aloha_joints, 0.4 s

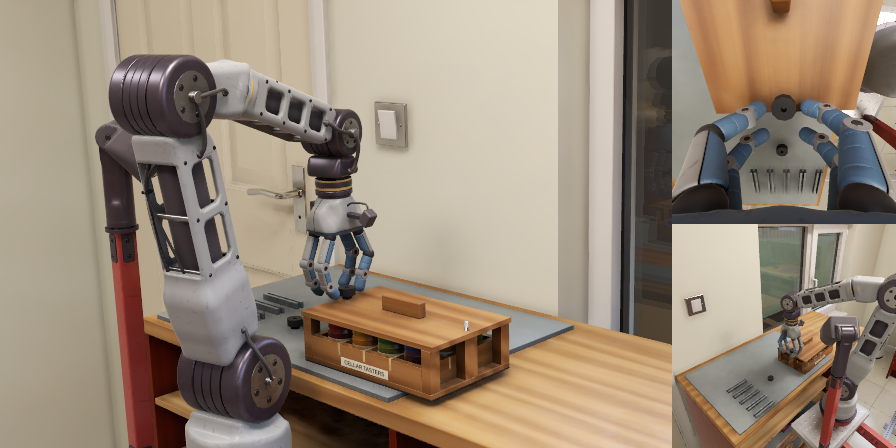R joints -19 -19 130 0 68 -168, 571 86 111, 1 0 -100, -99 -12 -1, 37, tips 18 -27 147, 18 26 146, -18 26 147, -18 -26 147. Torso joints 246. Base. Camera -418 -1314 601, 56 80 -22, 81 -58 -5
[-0.330, -0.332, 2.271, -0.003, 1.195, -2.935, 0.30, 0.018, -0.027, 0.147, 0.018, 0.026, 0.146, -0.018, 0.026, 0.147, -0.018, -0.026, 0.147, 0.246, 0.000, 0.000, 0.000]

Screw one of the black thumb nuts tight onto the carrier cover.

[-0.329, -0.332, 2.271, -0.003, 1.196, -2.914, 0.18, 0.018, -0.018, 0.147, 0.018, 0.019, 0.146, -0.018, 0.017, 0.147, -0.018, -0.017, 0.147, 0.246, 0.000, 0.000, 0.000]
